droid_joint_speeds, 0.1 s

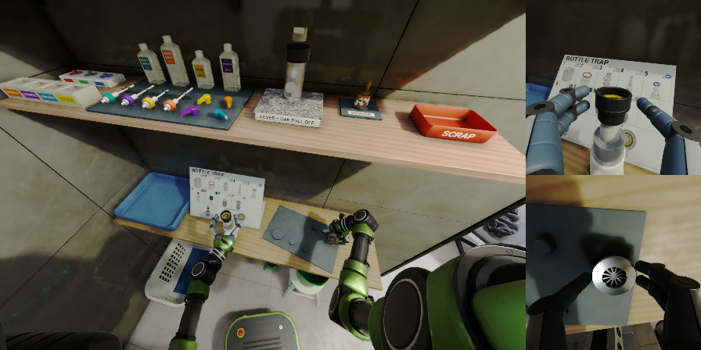R joints 36 6 85 38 -98 82, 449 -409 45, -1 -2 -100, -43 -90 2, 61, tips 0 -40 145, 12 38 146, -12 39 147. L joints -6 -20 97 111 -39 -27, 533 117 209, 100 -4 7, -4 -100 0, 65, tips 0 42 145, 12 -41 146, -12 -40 146. Torso joints 808. Base. Camera 112 -9 934, 68 -7 -73, -11 -99 0

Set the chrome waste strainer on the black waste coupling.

[0.00, 0.00, 0.00, 0.00, 0.00, 0.00, 0.61, 0.000, 0.029, -0.005, 0.000, -0.028, -0.005, 0.000, -0.027, -0.005, 0.00, 0.00, 0.00, 0.00, 0.00, 0.00, 0.48, 0.000, 0.000, 0.000, 0.000, 0.000, 0.000, 0.000, 0.000, 0.000, 0.000, 0.000, 0.000, 0.00]
